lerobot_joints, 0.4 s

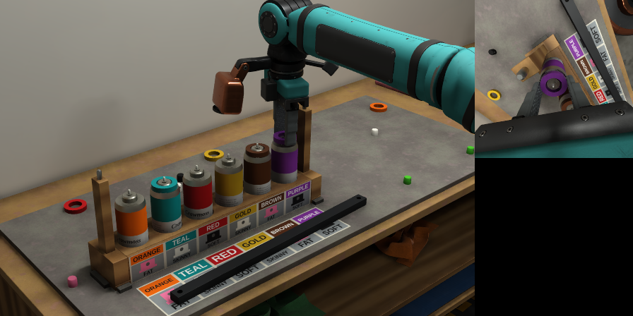R joints 19 3 86 0 91 -72, 649 -207 164, 0 0 -100, -79 61 0, 44. Base. Camera 29 897 738, 49 -75 -44, -84 -55 -1
{"j1.pos": 19.4, "j2.pos": 2.7, "j3.pos": 85.8, "j4.pos": -0.1, "j5.pos": 91.3, "j6.pos": -71.6, "grip.pos": 40, "forward.pos": 0.0, "left.pos": 0.0, "turn_left.pos": 0.0}

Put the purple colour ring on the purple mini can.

{"j1.pos": 19.4, "j2.pos": 2.7, "j3.pos": 86.5, "j4.pos": 0.0, "j5.pos": 90.7, "j6.pos": -71.6, "grip.pos": 31, "forward.pos": 0.1, "left.pos": 0.0, "turn_left.pos": 0.0}
